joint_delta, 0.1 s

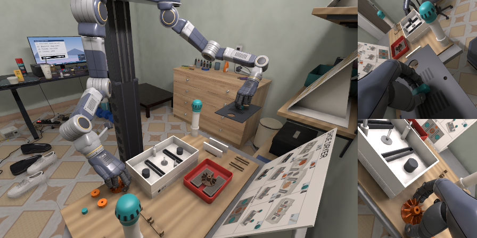R joints 53 9 -15 73 37 -64 -69, 429 -367 28, 0 0 -100, 94 34 0, 54, tips 15 11 124, 24 80 125, 6 80 126, -10 41 66, -21 39 60. L joints 42 58 -62 41 86 -87 -100, 541 296 162, 0 0 -100, 0 100 0, 9, tips 15 -35 124, 24 -59 125, 6 -59 125, -10 -41 59, -20 -38 54. Torso joints 764. Base. Camera 864 -536 529, -59 65 -48, 73 69 4

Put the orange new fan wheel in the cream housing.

R500500500501500500500482t500503500i500497500m500496500r500500500l500500500 L501500500501500499501491t502481493i498509497m499510495r500500499l500500500 B500500500
